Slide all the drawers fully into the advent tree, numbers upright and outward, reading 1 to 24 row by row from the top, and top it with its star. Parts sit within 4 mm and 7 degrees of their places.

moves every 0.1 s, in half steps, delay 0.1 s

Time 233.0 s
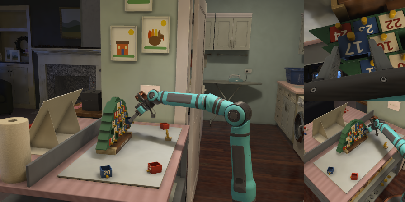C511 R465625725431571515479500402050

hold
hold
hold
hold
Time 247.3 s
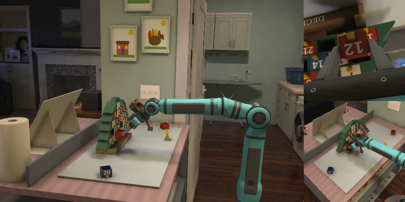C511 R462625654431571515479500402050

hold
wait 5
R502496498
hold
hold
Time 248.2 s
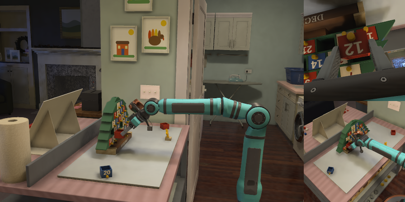C511 R462625654431571515479500402050

hold
R516498497
R528502495
R542514498500500502500
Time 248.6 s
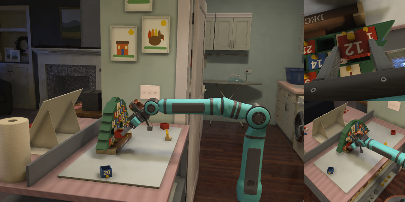C511 R464625653431571515479500402050

R544532506502500504500
R535558517502500506500
R521576527502500508500
R507588528502500508500
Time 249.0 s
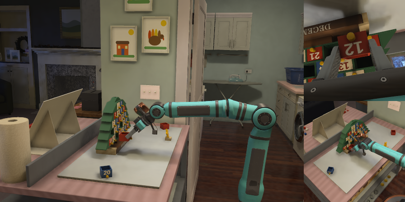C511 R469631654429569515480500402050

R497586524
R498574514502500504500
R498558506
R502540502
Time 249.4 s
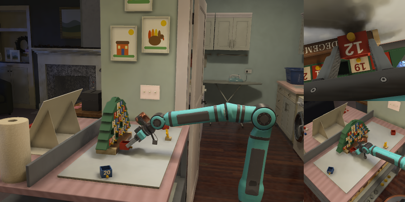C511 R469647658427566516480500402050

R502526500
hold
hold
hold
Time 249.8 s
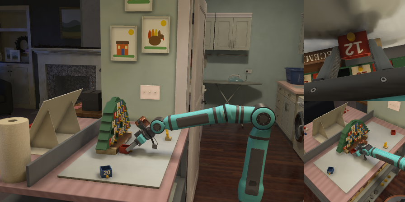C511 R469650658427566516480500402050

hold
R502498500500500500515
hold
hold
hold
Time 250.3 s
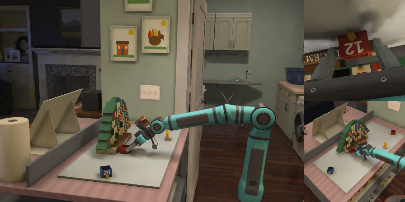C511 R469650658427566516480500402065

R506490498
R512478496
R520466496
R524460494
R520464496
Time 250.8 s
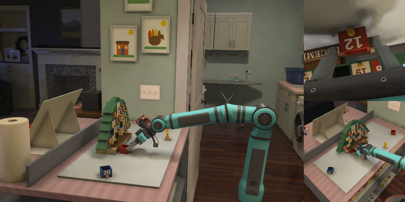C511 R471646658427566516480500402065

hold
hold
R502496500
hold
hold
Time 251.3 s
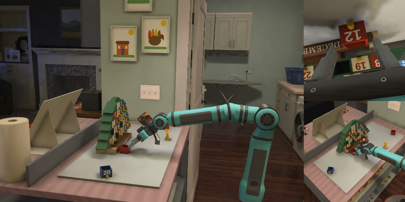C511 R472644658427566516480500402065

R500504500
R496512500498500498500
R488524502498500494500
R484532504498500490494
R484532504498500490500
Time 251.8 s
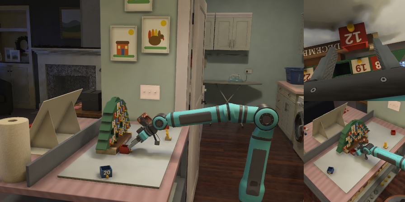C511 R471646658428568515480500402062

R488524502498500492500
R494512500
hold
R502500500
